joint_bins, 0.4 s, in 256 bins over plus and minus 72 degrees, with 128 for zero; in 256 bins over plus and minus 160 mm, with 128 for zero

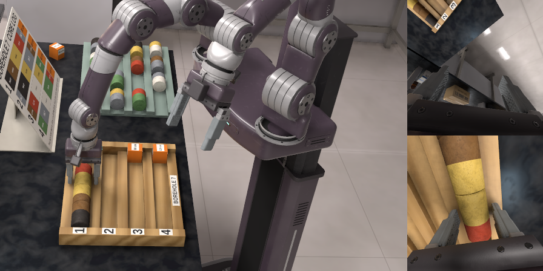R joints -15 59 20 77 -2 24 126, 484 -80 889, -1 -1 -100, 94 -34 0, 61. L joints 19 -15 12 117 0 42 0, 379 299 1294, 37 13 -92, -32 95 0, 94. Torso joints 847. Base. Camera 922 1259 2080, -42 -70 -58, -89 43 13

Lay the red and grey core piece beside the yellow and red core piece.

130 115 129 138 128 129 126 164 128 128 128 128 128 128 128 255 128 128 128 128
